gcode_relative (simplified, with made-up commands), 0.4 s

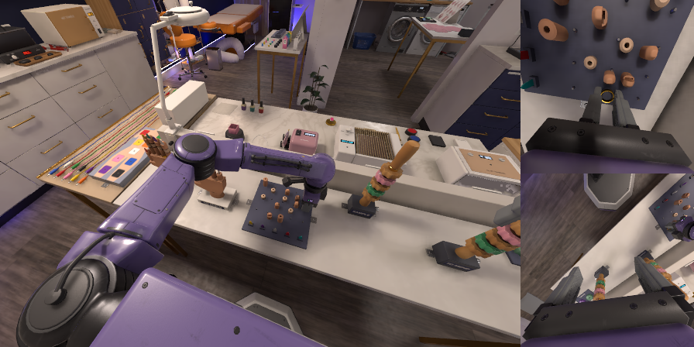R 320 -300 395, 0 0 -100, 50 87 0, 94. L 504 -20 29, 0 0 -100, 100 5 0, 23. Base. Camera 123 26 619, 61 22 -76, 34 -94 0

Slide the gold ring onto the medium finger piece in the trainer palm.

T2 G91 G1 X-1.1 Y9.0 Z19.0 A0.0 B0.0 C0.0 S15.3
